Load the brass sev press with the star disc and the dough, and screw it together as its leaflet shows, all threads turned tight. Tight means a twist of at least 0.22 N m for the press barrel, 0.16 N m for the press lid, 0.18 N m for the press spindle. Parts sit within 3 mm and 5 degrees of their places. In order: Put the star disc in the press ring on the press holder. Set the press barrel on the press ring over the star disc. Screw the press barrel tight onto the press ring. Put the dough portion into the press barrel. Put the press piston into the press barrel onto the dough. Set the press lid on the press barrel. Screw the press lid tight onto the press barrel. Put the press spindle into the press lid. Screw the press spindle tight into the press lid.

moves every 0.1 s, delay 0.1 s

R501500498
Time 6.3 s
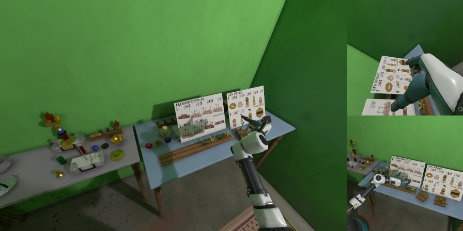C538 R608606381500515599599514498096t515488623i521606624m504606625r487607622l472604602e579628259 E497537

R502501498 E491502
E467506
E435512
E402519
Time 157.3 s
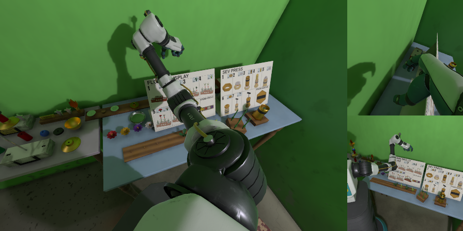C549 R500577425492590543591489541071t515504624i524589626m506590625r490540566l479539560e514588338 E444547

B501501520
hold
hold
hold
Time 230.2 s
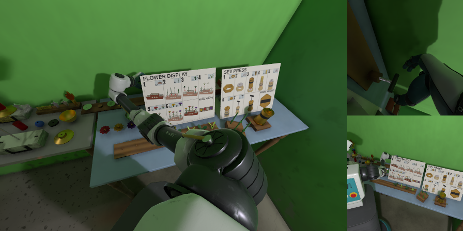C550 R467625415580556522474500596069t515505624i524589626m506589625r490540566l479539559e485603317 E444547

R511510500
R513510501
R513509501
R512507501
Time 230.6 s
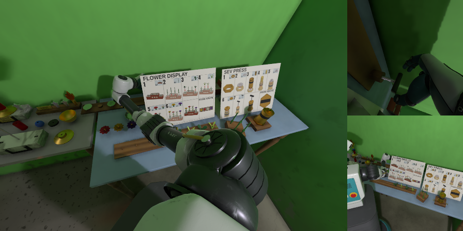C550 R470628416580556521474500596069t515505624i524589626m506589625r490540566l479539559e487605317 E444547

R509504500
R507503499
R505501498
R503500498
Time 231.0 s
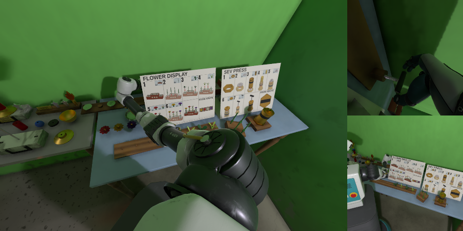C550 R474631417580556521474500596069t515505624i524589626m506589625r490540566l479539559e490606317 E444547

hold
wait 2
Rt500506500i500496500m500495500
hold
Rt500506500i500496500m500495500
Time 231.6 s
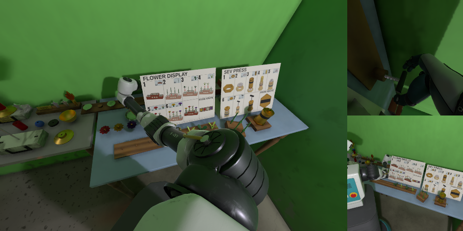C550 R475631417580556522474500596069t515505624i524589626m506589625r490540566l479539559e490606317 E444547

Rt500505500i500496500m500495500
Rt500504500i500495500m500495500
Rt500504500i500495500m500495500
Rt500499500i500501500m500495500
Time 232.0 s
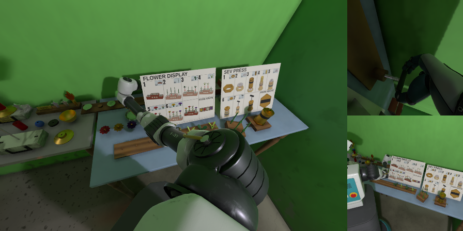C550 R475631417580556522474500596055t515512624i524583626m506581625r490540566l479539559e490606317 E444547

Rt500504500i500499500m500498500
Rt500512499i499495500m500496499r500500498l500500498
Rt501521497i499490499m500493498r500500497
R501497497t501521497i499490499m500491497l501500497
R501493497t501521497i499488499m500489498r500500497
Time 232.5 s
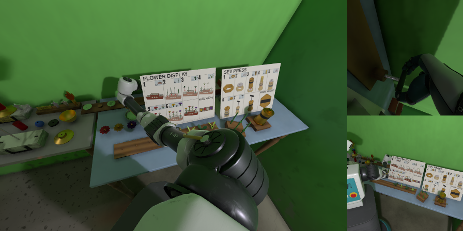C550 R475631417580556522474500596052t515514624i524582626m506579625r491540564l479539558e490606317 E444547

R501487498t502520497i499485499r499500497l501501497
R501481498i498483498m500497500
R501476498i498482497m501500500r500500497l500500498
R500474497m500501500l500500498
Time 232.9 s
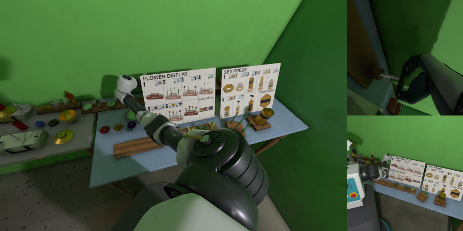C550 R475628417580556522474500596045t514517624i525584626m506570624r490540561l479540555e490606318 E444547

R496470496t503519496i497482498r500501497l500500498
R488467493
R479460490
R473454488r500501498l500501499
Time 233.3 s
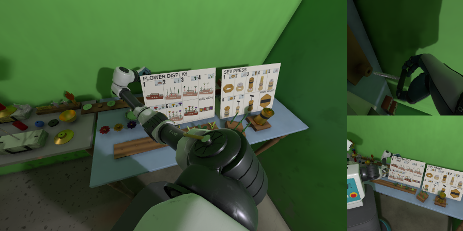C550 R472616417580556522474500596045t514518624i525584625m506571624r490541558l479540553e488603319 E444547

R472446487501497499500
R476441486501494499500
R482438486500489500500t504518497r499502499l500501499
R488436487500483500500
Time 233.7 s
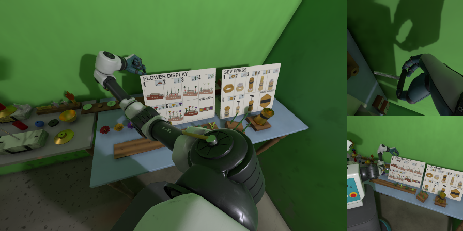C550 R462595413579556525470500595045t514518624i525585625m506571624r490542556l478541551e478595319 E444547

R493439487500476500500
R498446486500471500500
R502453487500467500500
R505461488500466500500
